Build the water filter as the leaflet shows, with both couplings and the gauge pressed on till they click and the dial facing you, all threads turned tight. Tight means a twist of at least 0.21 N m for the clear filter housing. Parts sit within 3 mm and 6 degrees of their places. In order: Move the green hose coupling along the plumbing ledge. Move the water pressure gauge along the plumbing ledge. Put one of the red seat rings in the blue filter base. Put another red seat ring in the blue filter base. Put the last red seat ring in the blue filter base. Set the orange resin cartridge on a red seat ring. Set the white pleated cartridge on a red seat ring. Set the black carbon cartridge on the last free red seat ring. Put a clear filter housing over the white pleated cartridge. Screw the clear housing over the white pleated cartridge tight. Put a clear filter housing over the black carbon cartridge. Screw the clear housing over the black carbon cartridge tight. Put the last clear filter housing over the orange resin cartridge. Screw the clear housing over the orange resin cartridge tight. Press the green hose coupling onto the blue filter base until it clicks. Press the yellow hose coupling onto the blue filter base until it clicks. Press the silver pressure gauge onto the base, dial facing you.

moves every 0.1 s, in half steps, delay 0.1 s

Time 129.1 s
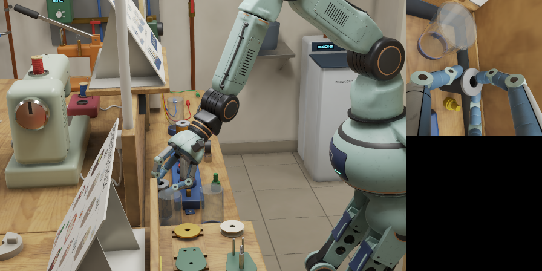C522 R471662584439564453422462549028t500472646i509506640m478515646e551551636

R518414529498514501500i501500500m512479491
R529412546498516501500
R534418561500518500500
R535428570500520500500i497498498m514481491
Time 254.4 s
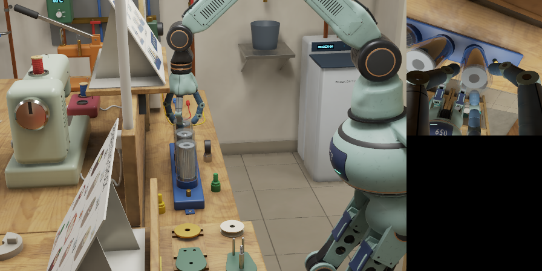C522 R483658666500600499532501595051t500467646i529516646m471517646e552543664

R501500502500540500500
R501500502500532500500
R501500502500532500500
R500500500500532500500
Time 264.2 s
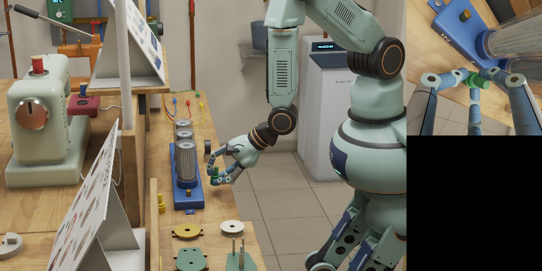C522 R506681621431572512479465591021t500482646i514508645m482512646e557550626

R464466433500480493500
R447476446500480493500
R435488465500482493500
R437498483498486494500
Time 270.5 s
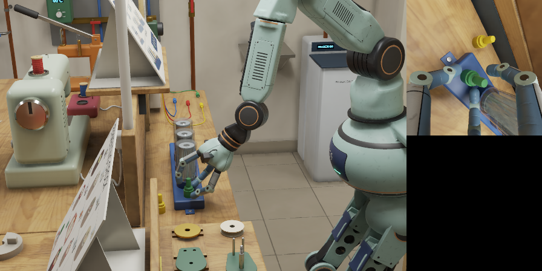C522 R490678607437578499458466584043t500471647i525515646m474515647e555549629

R518432498495484496500i496498500m504497500
R512418493495470492500t500502499i498499499m501499499
R504410483496456490500t500510497i491495496m509495496
R491416475501450490500t500505500i498499500m502499500
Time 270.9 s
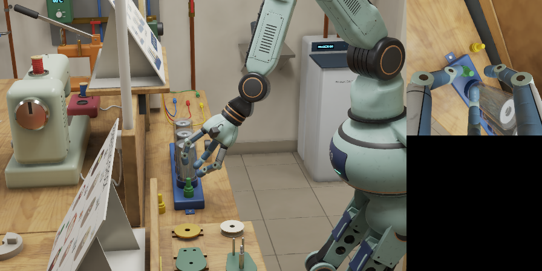C522 R492659604444580481436471571028t500477645i519511645m481511645e566536639

R478428469505448492500t500506498i491495497m509495497
R467450467510452494500t500513494i481489490m518490491
R459476469513458494500t500503499i496498499m504498499
R456504476519464493500t500495503i508504504m493504504
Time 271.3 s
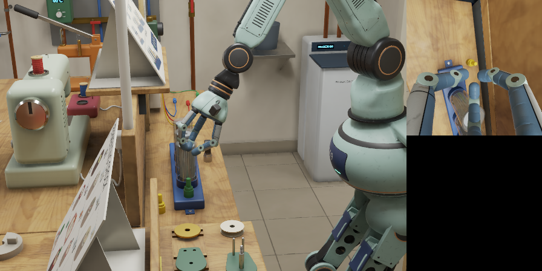C522 R487650598454584471416471546004t500486642i507504640m492504640e567534643

R455526486522466491500
R456544497527466487500
R457554506534466486500
R456560513536466486500
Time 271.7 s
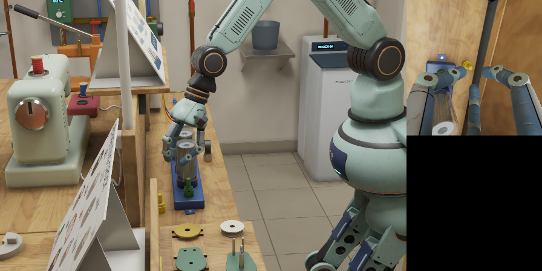C522 R477660597471594482404473513029t500477647i520511647m481511647e556544639

R462562515536468489500
R471558514530476491500
R479548508523486492500
R490526504512494497500
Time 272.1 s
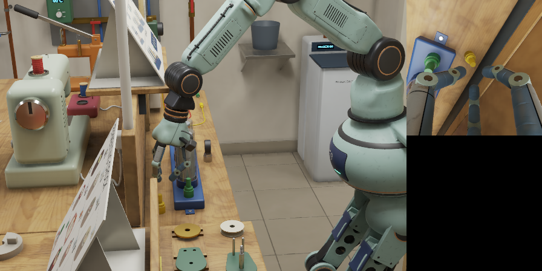C522 R471671600479598496402479493029t500477647i520511647m481511647e546557633

R497510499
hold
hold
R498516497500498500500
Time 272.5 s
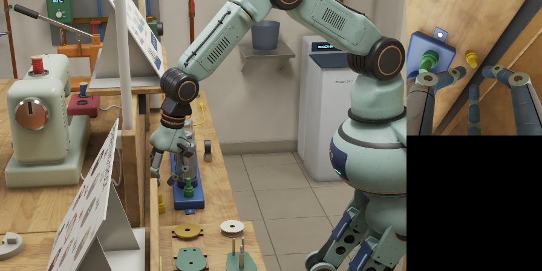C522 R471672600479598498403479492029t500477647i520511647m481511647e546559633

R497534495
R497542495
R495540496
R497534499
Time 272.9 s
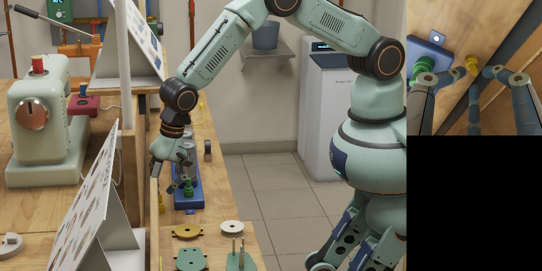C522 R470680599480598498403479491029t500477647i520511647m481511647e543564631

R497526502
R498514501
hold
hold
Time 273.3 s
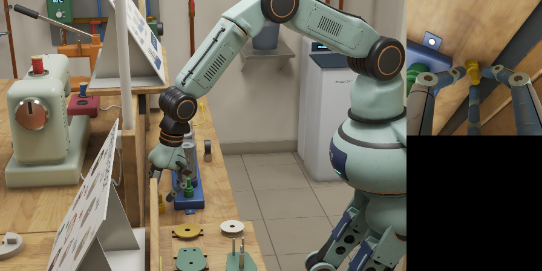C522 R470684599479598498403479491029t500477647i520511647m481511647e541566631

Rt500506500i495498500m504498500
hold
Rt500506500i495497500m505497500
Rt500506500i495497500m505497500
Rt500505500i495497500m505497500
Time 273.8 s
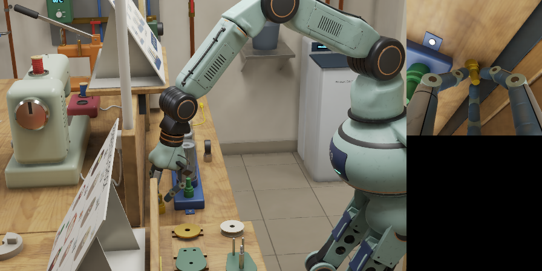C522 R470684599479598498403479491019t500483647i515509647m485509647e541566631

Rt500506500i495497500m505497500
Rt500506500i495497500m505497500
Rt500502498i497498498m503498498
Rt500505496i492495495m507496495
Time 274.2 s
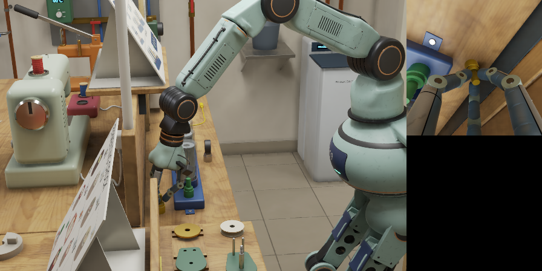C522 R470684599479598498403479491011t500488648i512507648m488507648e541566631

Rt500508495i489493493m511494493
Rt500508496i490494494m510495494
Rm509495495
hold
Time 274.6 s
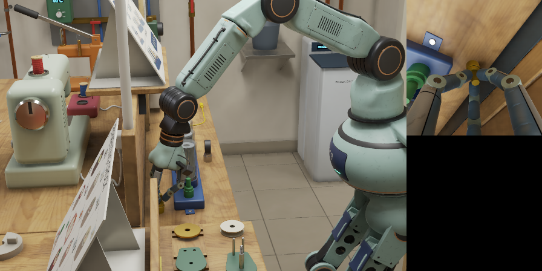C522 R470684599479598498403479491009t500488646i511506647m489506646e541566631

hold
R502480499
R504456500
R512432500502502499500
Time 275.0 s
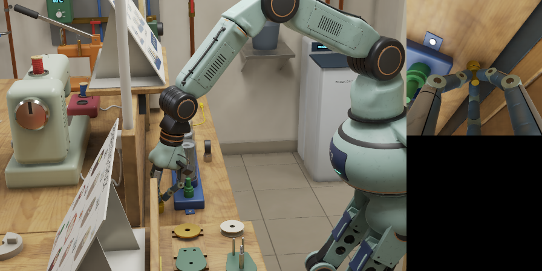C522 R470681599479598498403479491009t500488646i511506646m489506646e543563631

R520420502501504497500
R531406504499506498500
R542402511499506498500
R551404524501506497500
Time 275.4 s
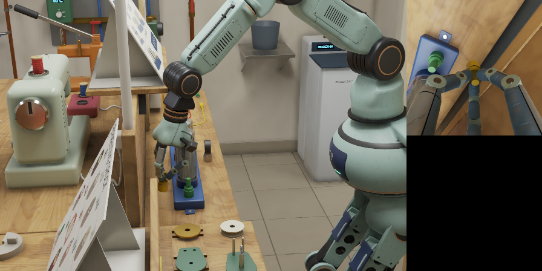C522 R475663600480598498402480494009t500488646i511506646m489506646e552549635

R552414538500506496500
R550420556500508496500
R544432574501508494500
R537442588501508494500
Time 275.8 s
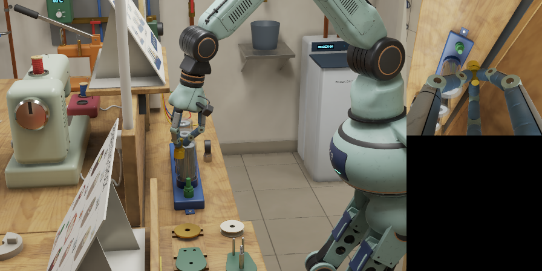C522 R487643612482598499402482500009t500488646i511506646m489506646e565535644

R526454597500508496500
R518466607500508496500
R510476610501508494500
R504486611501508494500
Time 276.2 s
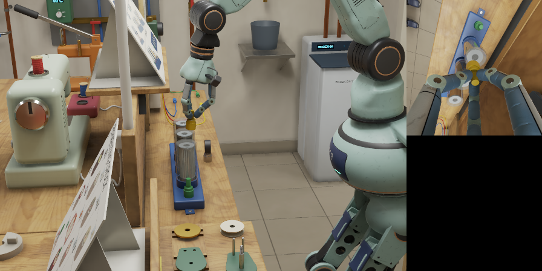C522 R492635634485599499401485506009t500488646i511506646m489506646e573529654

R497492611501508497500
R492502614501508497500
R488510612501508497500
R484520609502508496500
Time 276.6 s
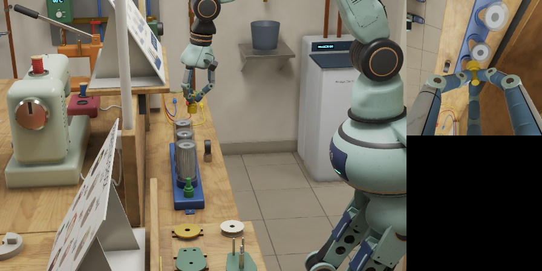C522 R491634655486599499401487511009t500488646i511506646m489506646e573528661

R480528607502506496500
R477538602501506497500
R476550596501506497500
R476564589502504499500
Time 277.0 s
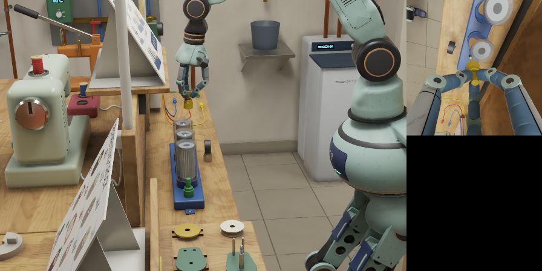C522 R486641678489599499402489515009t500488646i511506646m489506646e564534669

R476574574
R481588559501502502500
R486596542
R491586523
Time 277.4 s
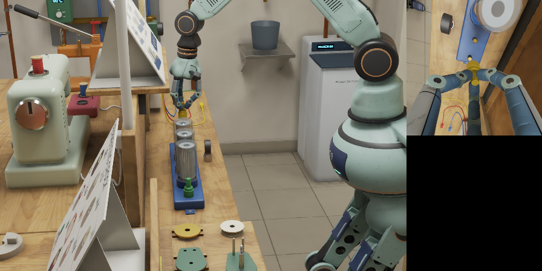C522 R482659693490599499402490517009t500488646i511506646m489506646e553544676

R495570510i490495495m509496496
R499540503
hold
hold
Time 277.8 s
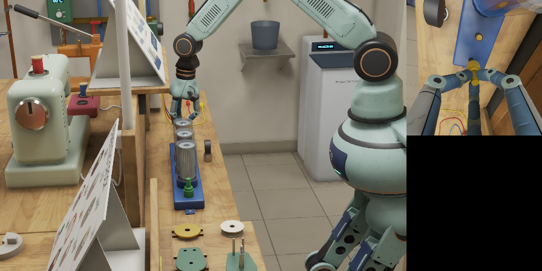C522 R480671695489599500402490517009t500488646i511506646m489506646e548549678

hold
R499502498
R499506498502500499500
R500508500502500496500
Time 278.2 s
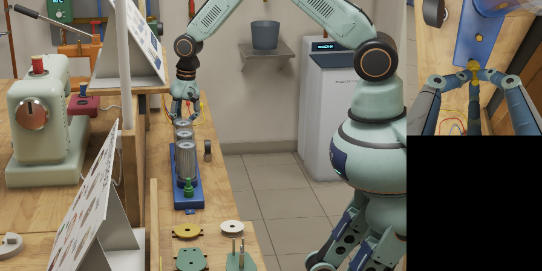C522 R480671695489599500402490517009t500488646i511506646m489506646e548549678

R500510500502500496500
R500512500
R500512500
R500510500
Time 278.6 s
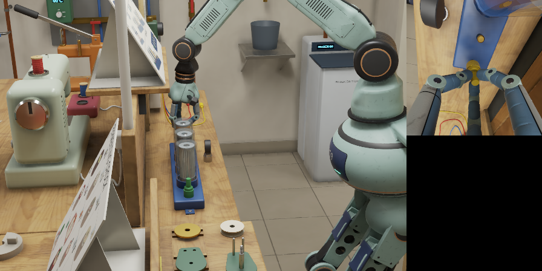C522 R480674695491600501402491517009t500488646i511506646m489506646e546551678

R500510500
R502512499
R502516499
R500498500
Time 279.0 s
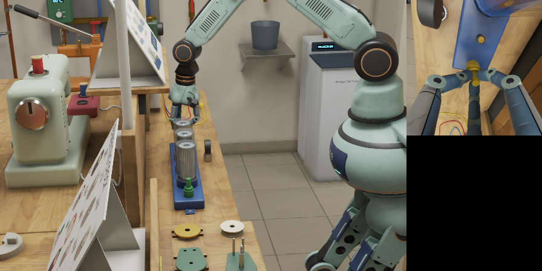C522 R481675695491600501402491517009t500489646i511507647m489506646e546552678

hold
hold
hold
hold
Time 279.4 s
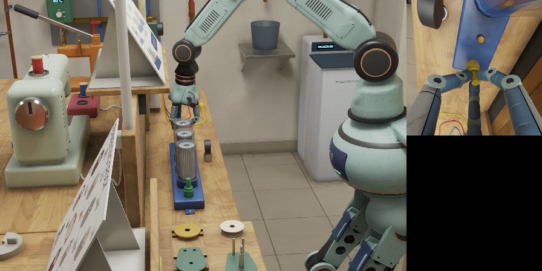C522 R480675695491600501402491517009t500489646i511507647m489506647e546552678

hold
R502504499t500509496i486492492m513494493
R502508499t500517491i477487484m522488485
R502512499t500524485i469482474m530484475
R500514500i469482473
R500514500
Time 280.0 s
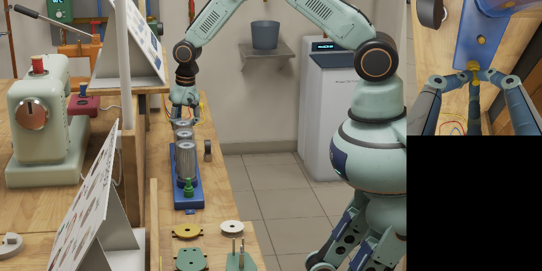C522 R481676695491600501402491517007t500490646i511506646m490506646e546552678

R500518500m529484476
R500520500i470482474
R500522500
R500526500
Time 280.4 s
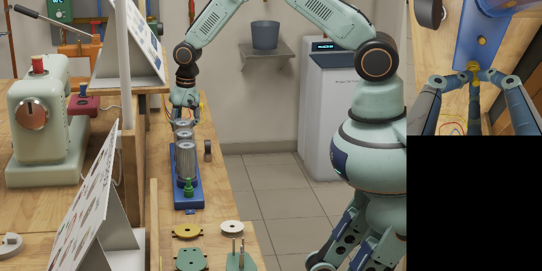C522 R480677695490600502402490517007t500490645i511507646m490506645e545553678

R502528499
Rt500524484i470483476m529483476
hold
R500510500
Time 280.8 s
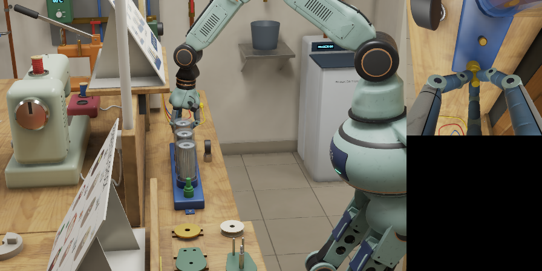C522 R481678695490600502402490517007t500489646i510506645m490505645e545553678

R500500500
R500498500
R499496498
hold
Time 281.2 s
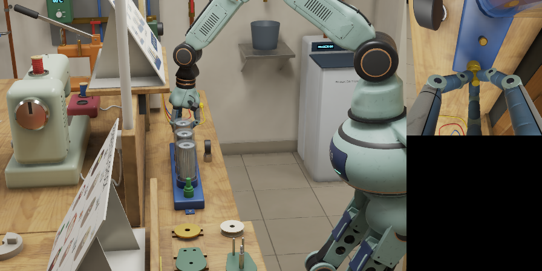C522 R481677695491600501402491517006t500490645i511506646m490505645e545553678

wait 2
R500500500
hold
Rt500523485i470482475
hold
Rt500514492i480488487m519489487
Rt500503499i496498498m504498498
Rt500498500i501501500m499501500
Rt500497500i503502500m497502500
Rt500492500i506504500m494504500
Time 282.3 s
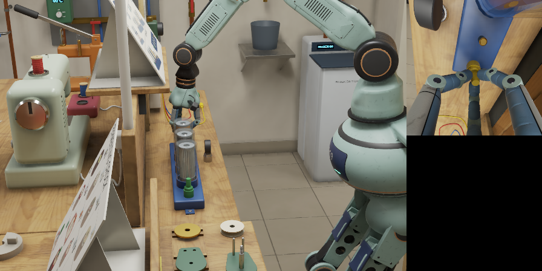C522 R481677695491600501402491517013t500487646i513508646m488507646e545553678

Rt500489500i509505500m491505500
Ri506503500m493504500
Rt500496500
Rt500499501m499501501
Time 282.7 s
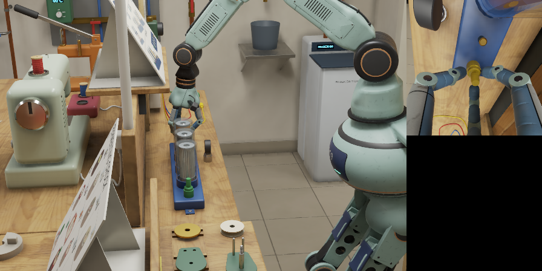C522 R481677695491600501402491517030t500477646i520511646m480511646e545553678

hold
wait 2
R500476500
R500456500498498501500t500494500i505503501m495503500
R508458505493492497500t500493500i506504501m494503500
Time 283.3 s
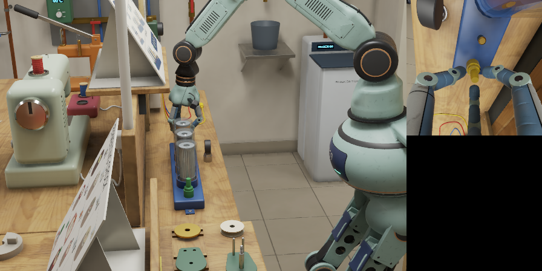C522 R481672695491600501402491517032t500476647i520512646m480512647e547550678

R515474509490486492500
R525484510482476490500i503502500
R533488507472468489500
R538492504464464492500
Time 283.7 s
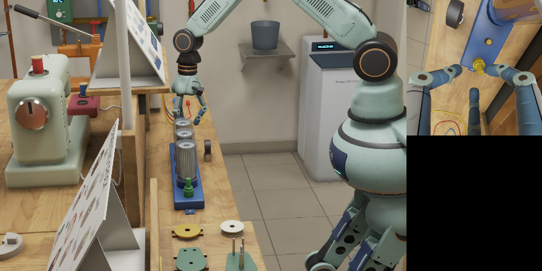C522 R486668696498599487400498501043t500470647i526515647m475515647e549549682

R536498501460464497500
R535502499459466502500
R534504497457468506500
R532508494455472512500
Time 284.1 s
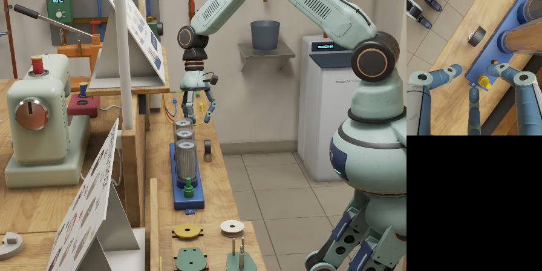C522 R494667695504591458403493476044t500470647i526515647m474515647e549553691

R529510493453474516500
R525514491453478520500
R522518486457482522500
R515520483466486517500
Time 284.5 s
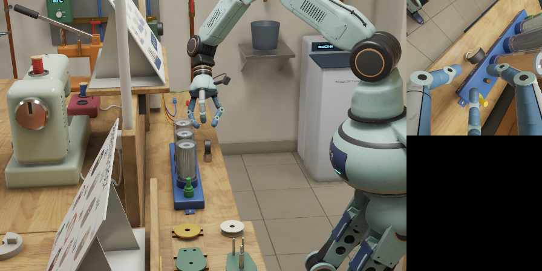C522 R500670691502570429412468466044t500470647i526515647m474515647e547561701

R508520483477490512500
R504512488488494507500
R502504496
hold
